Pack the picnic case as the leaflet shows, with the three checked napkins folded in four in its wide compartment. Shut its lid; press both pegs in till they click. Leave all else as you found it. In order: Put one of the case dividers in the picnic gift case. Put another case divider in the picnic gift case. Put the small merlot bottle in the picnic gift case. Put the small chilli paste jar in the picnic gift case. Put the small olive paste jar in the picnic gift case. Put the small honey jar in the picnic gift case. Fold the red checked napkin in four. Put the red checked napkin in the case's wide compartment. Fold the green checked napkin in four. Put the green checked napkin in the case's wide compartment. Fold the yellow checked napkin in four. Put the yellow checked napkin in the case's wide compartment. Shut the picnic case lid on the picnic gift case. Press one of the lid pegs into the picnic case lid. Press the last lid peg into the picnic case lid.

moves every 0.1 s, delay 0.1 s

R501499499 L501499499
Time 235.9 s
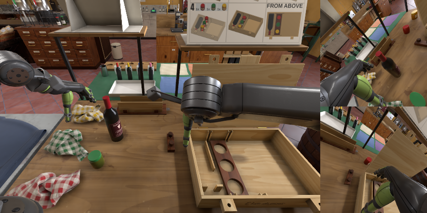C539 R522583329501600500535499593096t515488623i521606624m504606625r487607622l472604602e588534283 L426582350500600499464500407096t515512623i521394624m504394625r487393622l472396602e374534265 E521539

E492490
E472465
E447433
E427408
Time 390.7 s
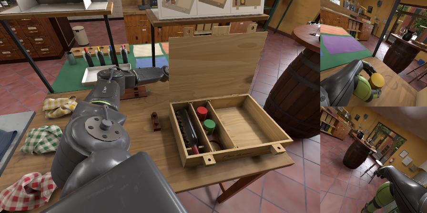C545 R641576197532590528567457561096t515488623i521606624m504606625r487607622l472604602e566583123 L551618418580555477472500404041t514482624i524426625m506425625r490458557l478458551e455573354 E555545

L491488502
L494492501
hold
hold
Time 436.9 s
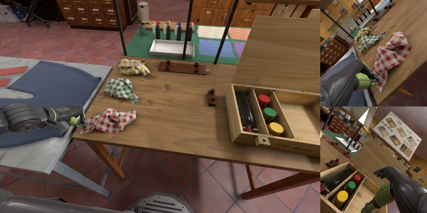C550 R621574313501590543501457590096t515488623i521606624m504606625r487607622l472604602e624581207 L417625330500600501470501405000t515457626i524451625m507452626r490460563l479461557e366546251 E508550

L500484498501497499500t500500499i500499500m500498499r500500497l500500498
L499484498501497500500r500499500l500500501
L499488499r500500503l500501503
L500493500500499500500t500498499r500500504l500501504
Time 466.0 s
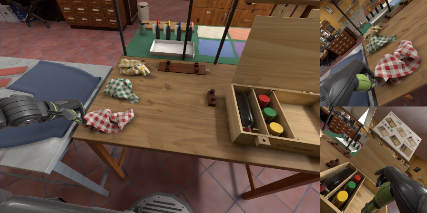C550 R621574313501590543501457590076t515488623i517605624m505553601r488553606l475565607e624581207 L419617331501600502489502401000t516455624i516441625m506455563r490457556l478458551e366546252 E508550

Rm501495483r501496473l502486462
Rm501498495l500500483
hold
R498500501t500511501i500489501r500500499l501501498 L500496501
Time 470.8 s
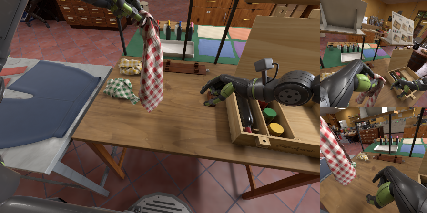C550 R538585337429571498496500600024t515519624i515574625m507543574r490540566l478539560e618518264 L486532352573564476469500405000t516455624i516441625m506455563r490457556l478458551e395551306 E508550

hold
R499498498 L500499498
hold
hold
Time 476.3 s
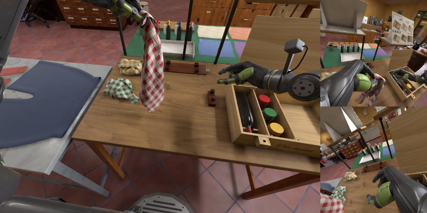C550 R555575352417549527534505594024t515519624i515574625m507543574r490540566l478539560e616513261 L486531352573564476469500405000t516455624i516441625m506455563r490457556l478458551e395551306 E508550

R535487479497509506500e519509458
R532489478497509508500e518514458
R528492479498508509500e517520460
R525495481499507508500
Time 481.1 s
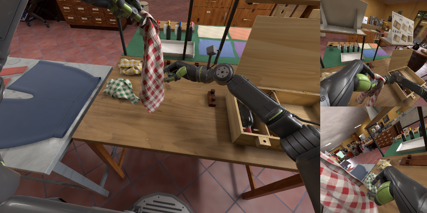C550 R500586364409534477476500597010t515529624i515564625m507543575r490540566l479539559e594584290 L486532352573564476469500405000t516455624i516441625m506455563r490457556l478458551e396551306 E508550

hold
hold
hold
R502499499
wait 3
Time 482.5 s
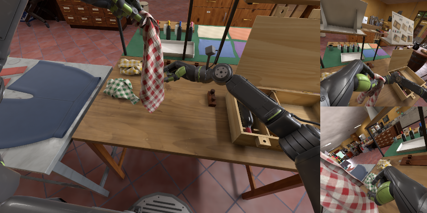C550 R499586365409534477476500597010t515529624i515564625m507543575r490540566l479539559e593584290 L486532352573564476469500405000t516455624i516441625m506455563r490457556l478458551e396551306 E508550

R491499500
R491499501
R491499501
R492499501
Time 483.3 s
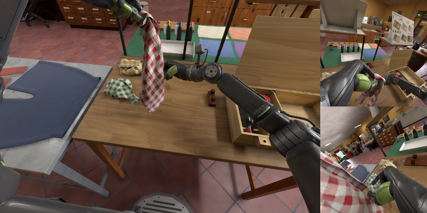C550 R491586366409534477476500597010t515529624i515564625m507543575r490540566l479539559e588584293 L486532352573564476469500405000t516455624i516441625m506455563r490457556l478458551e396551306 E508550

hold
hold
Rt500506500i500497500
hold
Ri500496500
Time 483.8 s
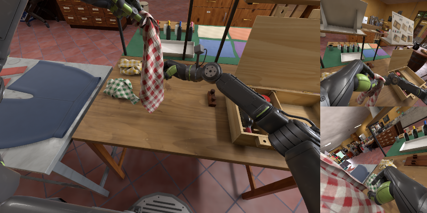C550 R491586366409534477476500597007t515531624i515563625m507543575r490540566l479539559e587584294 L486532352573564476469500405000t516455624i516441625m506455563r490457556l478458551e396551306 E508550

Rt500505500i500496500
Rt500504500i500496500
Rt500504500i500496500
Rt500504500i500496500
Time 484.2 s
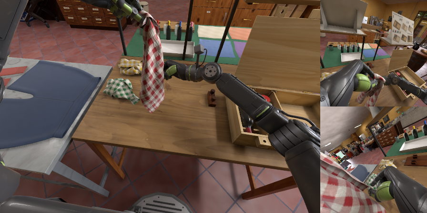C550 R491586366409534477476500597000t515537624i516558625m507543575r490540566l479539559e587584294 L486532352573564476469500405000t516455624i516441625m506455563r490457556l478458551e396551306 E508550

Rt500504500i500496500
Rt500505500i501496500
Rt500505500i501495500
Rt500506500i501494500
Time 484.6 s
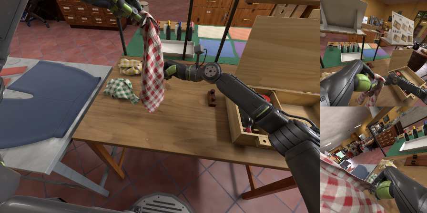C550 R491586366409534477476500597000t515541625i516555626m506543575r490540566l479539559e587584294 L486532352573564476469500405000t516455624i516441625m506455563r490457556l478458551e396551306 E508550

Rt500506499i501493498
Rt500505499i500495499
Rt501519493i503481493m500500498r500500499l500500499
Rt503533486i506470485m500500497r500500497l500500497
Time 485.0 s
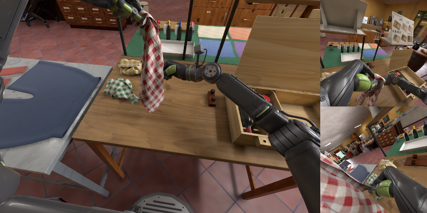C550 R491586366409534477476500597000t515540626i516553626m506543575r490540566l479539559e587584294 L486532352573564476469500405000t516455624i516441625m506455563r490457556l478458551e396551306 E508550

Rt505541480i508462478m500500497l501500497
Rm500500497r500500497
Ri508464478m500500497r500500497l501501498
Rt504538480m500500497l500500498
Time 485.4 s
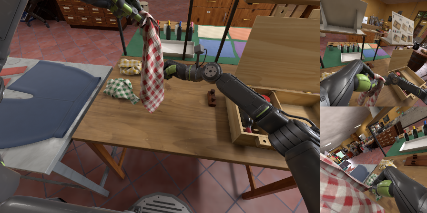C550 R491586366409534477476500597000t515543625i517552626m506543571r490540562l479539556e587584294 L486532352573564476469500405000t516455624i516441625m506455563r490457556l478458551e396551306 E508550

Rm500500497r500500497l500500498
Rm500500497r500500497l500500498
Rm500500497l500501498
Rm500500497r500501498l500501498
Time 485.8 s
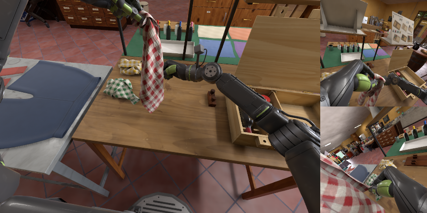C550 R491586366409534477476500597000t515543625i516552626m507543567r490540559l479540553e587584294 L486532352573564476469500405000t516455624i516441625m506455563r490457556l478458551e396551306 E508550

Rm500500497
Rm500501498r500501499l500501499
R502498498500501499500m500501498r499501499l500501499 L500499499
R506497497500501497500m500501499 L499499500
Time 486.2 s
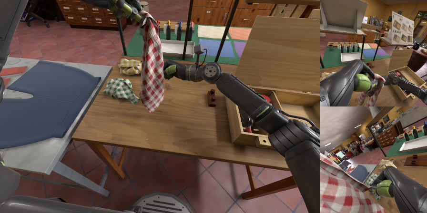C550 R491586366409534477476500597000t515543625i516552626m507544564r490541557l478541552e587584294 L486532352573564476469500405000t516455624i516441625m506455563r490457556l478458551e396551306 E508550

R512495495501501494500r500501499 L497500501500499500500
R517493493502502492500r500501499 L495500502
R520490492502503490500r500502499e522476497 L494501502500499500500
R521489492502503489500 L493502502500498500500
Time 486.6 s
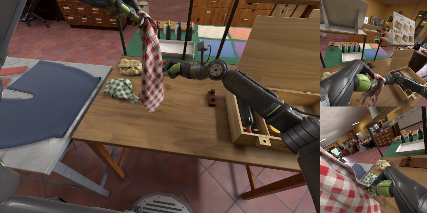C550 R497584365412544481479500598000t515543625i516552626m507545563r490542556l478542551e593580293 L484532353573564476469500405000t516455624i516441625m506455563r490457556l478458551e395552305 E508550

R521488492502503489500 L493503503
R520487492502503489500 L493503503500499501500
R520485492502502489500 L493503503500499501500
R520484491501502489500 L494504503500498500500
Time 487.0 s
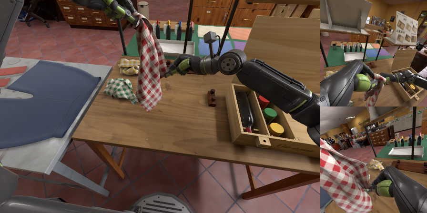C550 R506580362420558487484500599000t515543625i516552626m507545563r490543556l478542551e601569291 L480534355573564478472499404000t516455624i516441625m506455563r490457556l478458551e393553304 E508550

R521483490501503489500 L494505502500498500500
R520482490501503490500 L494505502500498500500
R520480491501503490500 L495505502
R519479491501503489500 L495506502500498500500
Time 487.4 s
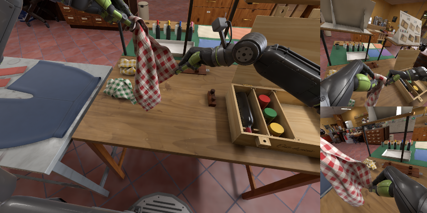C550 R515573358429570491488501599000t515543625i516552626m507545563r490543556l478542551e607560288 L477536356574564480474499403000t516455624i516441625m506455563r490457556l478458551e391554302 E508550

R517478492501503489500 L495507502
R514478492501503490500e503476497 L496508501500498500500e494502494
R512477492501503490500 L497507500501498500500
R510476493501504489500 L497507499501497500500
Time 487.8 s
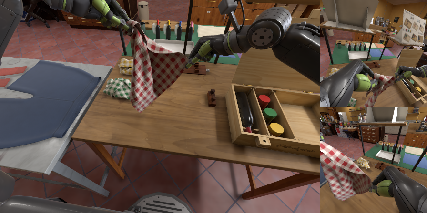C550 R522564355441581496493500600000t515543625i516552626m507545563r490543556l478542551e610550286 L475540358575564482477499403000t516455624i516441625m506455563r490457556l478458551e389555300 E508550

R508476494500504489500 L498508500500496500500
R507476494500504490500 L498509500500496500500
R506475494500505490500 L499508500500497500500
R505473495500505489500 L500506499500497500500
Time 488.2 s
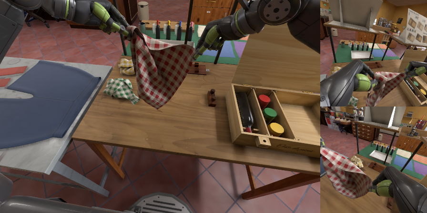C550 R526555353455589500500500600000t515543625i516552626m507545563r490543556l478542551e608541286 L474544358575564486482500402000t516455624i516441625m506455563r490457556l478458551e387556298 E508550

R503476496500504491500 L500505498500497500500
R501483496500502494500 L500504499
R501491498500501497500 L500502499500499500500
R501496499
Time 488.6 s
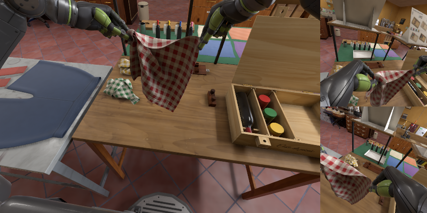C550 R528546352465594502505500600000t516543625i516552626m507545563r490543556l478542551e605532288 L474546359576564489485500401000t516455624i516441625m506455563r490457556l478458551e386557296 E508550

hold
R501499498500500500500
hold
hold
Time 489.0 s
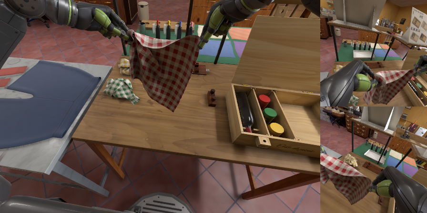C550 R528546352466594502505500600000t516543625i516552626m507545563r490543556l478542551e604531288 L474547358576564489486499401000t516455624i516441625m506455563r490457556l478458551e385558296 E508550

hold
hold
hold
R501499499
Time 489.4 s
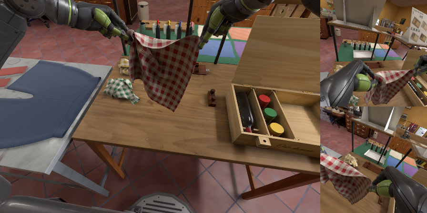C550 R528546352466594502505500600000t516543625i516552626m507545563r490543556l478542551e604531288 L474547358576564489486500401000t516455624i516441625m506455563r490457556l478458551e385558296 E508550

L502498498
hold
hold
hold
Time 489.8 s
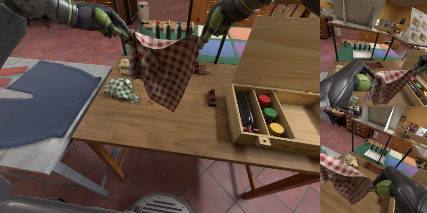C550 R528546352466594502505500600000t516543625i516552626m507545563r490543556l478542551e604531288 L474546358576564489486500401000t516455624i516441625m506455563r490457556l478458551e386557296 E508550

R499495499 L501504499
R497490499500500501500 L501510499500500499500
R495486499500500502500 L501516499500500497500
R493483499500500503500e495491501 L502520499500500496500
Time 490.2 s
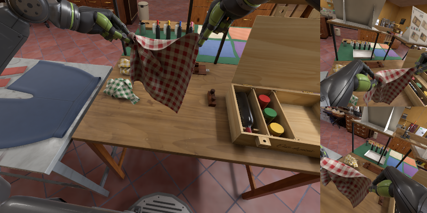C550 R527544352465594502505500600000t516543625i516552626m507545563r490543556l478542551e603530289 L474550358577563489486500401000t516455624i516441625m506455563r490457556l478458551e385558295 E508550

R491481499501501503500 L504524498499500496500
R490480500501501504500 L506526498499500496500
R488480500500500504500 L509526498499500494500
R487480500500500504500 L511525498499500493500
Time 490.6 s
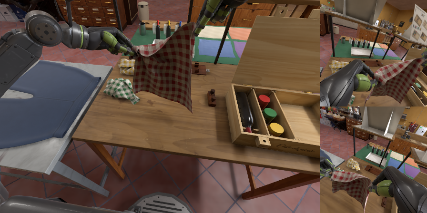C550 R522536352460592502506500600000t516543625i516552626m507545563r490543556l478542551e600527290 L477560358581558488485499401000t516455624i516441625m506455563r490457556l478458551e383564292 E508550

R486483500501500505500 L514523497499500492500
R485484500501500505500 L517521496499500492500
R487486500500500505500 L517517496499500493500
R488489500500500504500 L516513497499500495500
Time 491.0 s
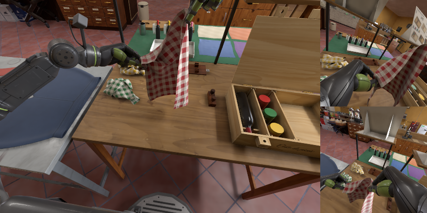C550 R515528353454589502505500600000t516543625i516552626m507545563r490543556l478542551e596524292 L483570357587547487485499401000t516455624i516441625m506455563r490457556l478458551e383570290 E508550

R491493500501500503500 L513509497500499496500
R493495500501500502500 L509506497500500497500
R497496499 L505502498e501500502
L502499499
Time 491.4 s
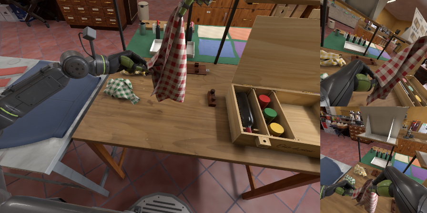C550 R511526353451587503505500600000t516543625i516552626m507545563r490543556l478542551e593523293 L488574356590542486485499401000t516455624i516441625m506455563r490457556l478458551e385574290 E508550

hold
hold
L501499499i506530484
Lt502480489i504521490m500500502r500501502l500501501
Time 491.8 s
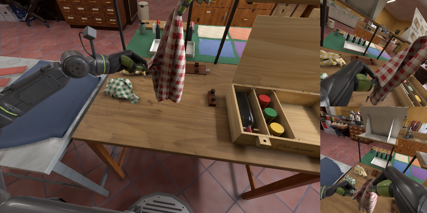C550 R511525353450587503505500600000t516543625i516552626m507545563r490543556l478542551e592523293 L488574356590542486485499401000t516455624i516441625m506455563r490457556l478458551e385573290 E508550

Lt500505498i500501498m500501507r500501504l501502505
Lt499523501i499486501m500501506r500504507
Lt499526500i499482501m500500508r500502507l501501507
Lm500500505r500501505
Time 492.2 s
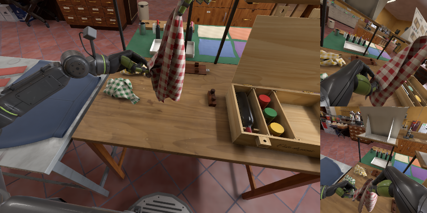C550 R511525353450587503505500600000t516543625i516552626m507545563r490543556l478542551e592523293 L488574356590542486485499401007t515467624i515435625m506457569r490460561l479460555e385573290 E508550

Lt500508500i500494500r500499503
Li500499500m500500502r500500502
Li500501500
hold
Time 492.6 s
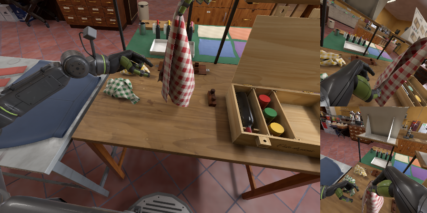C550 R511525353450587503505500600000t516543625i516552626m507545563r490543556l478542551e592523293 L488574356590542486485499401026t515481624i515425625m506457574r490460566l479460559e385573290 E508550

hold
hold
L495501499
L489503501500500499500
